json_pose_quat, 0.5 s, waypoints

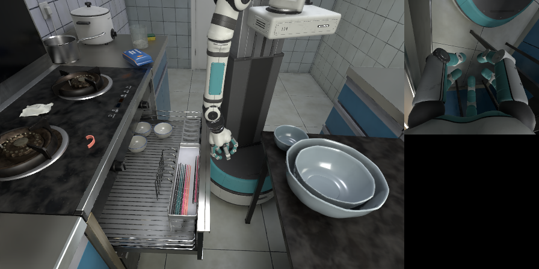R 282 -296 169, 10 29 -95, 81 53 25, 45, tips 0 -31 147, 29 -9 147, 18 24 146, -18 25 146, -29 -9 146. Camera 930 -634 906, -71 24 -66, 30 95 2
{"arm": {"position": [0.282, -0.296, 0.169], "rotation": [0.024, -0.459, -0.875, -0.153], "gripper": 0.045, "thumb": [0.000, -0.031, 0.147], "index": [0.029, -0.009, 0.147], "middle": [0.018, 0.024, 0.146], "ring": [-0.018, 0.025, 0.146], "little": [-0.029, -0.009, 0.146]}}

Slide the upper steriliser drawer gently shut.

{"arm": {"position": [0.267, -0.338, 0.169], "rotation": [0.021, -0.461, -0.878, -0.126], "index": [0.030, -0.009, 0.147], "middle": [0.018, 0.025, 0.147], "little": [-0.029, -0.010, 0.147]}}
